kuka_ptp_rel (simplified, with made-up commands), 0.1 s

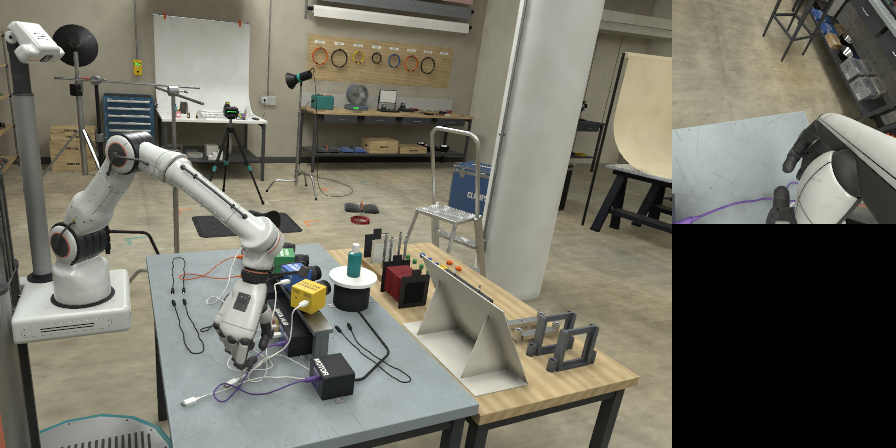R joints 46 32 85 -41 76 78, 464 -483 141, 25 22 -94, -69 -64 -34, 11, tips 24 42 153, 25 87 155, 9 61 104, -14 57 93, -30 56 84. Torso joints 509. Base. Camera 190 -1510 836, 38 87 -31, 92 -38 8

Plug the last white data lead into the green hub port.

PTP_REL {A1 -0.69, A2 0.23, A3 0.32, A4 -0.82, A5 1.30, A6 4.37}
GRIP(12.6)
SET_thumb({thumb_x 0.4, thumb_y -1.6, thumb_z 1.6})
SET_index({index_x -0.2, index_y 3.4, index_z 1.0})
SET_ring({ring_x -0.1, ring_y 0.0, ring_z 1.8})
SET_little({little_x -0.8, little_y -0.2, little_z 1.1})
